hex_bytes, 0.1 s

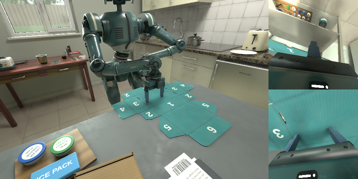R 105 388 615, 2 100 -4, 85 0 52, 100. L 97 421 849, 14 86 -48, 83 16 53, 0. Base. Camera 1203, -2 47 88, 100 4 0

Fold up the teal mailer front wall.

80080080080080080016F7A680487784179E7CFFFF800800800
